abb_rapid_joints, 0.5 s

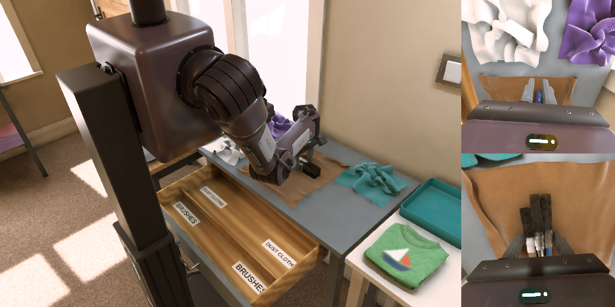R joints 22 -6 -21 63 -30 -85 -38, 512 -27 818, 0 0 -100, -100 0 0, 62. L joints 2 -2 -5 98 -27 -94 -58, 475 149 883, 11 0 -99, 99 -1 11, 16. Torso joints 847. Base. Camera -245 -682 1613, 45 67 -59, 78 -61 -10
T_ROB_R: MoveAbsJ [22.0,-5.7,-21.4,63.0,-29.9,-84.6,-38.3], vmax, fine, tool0;
T_ROB_R: g_MoveTo 62.5;
T_ROB_L: MoveAbsJ [2.5,-1.7,-5.2,97.6,-27.1,-94.1,-58.2], vmax, fine, tool0;
T_ROB_L: g_MoveTo 15.9;
Set_torso [846.9];
Set_base [0.0,0.0,0.0];

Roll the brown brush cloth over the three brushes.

T_ROB_R: MoveAbsJ [20.7,-7.6,-17.6,69.6,-32.3,-91.6,-38.6], vmax, fine, tool0;
Set_base [-0.1,0.0,0.0];
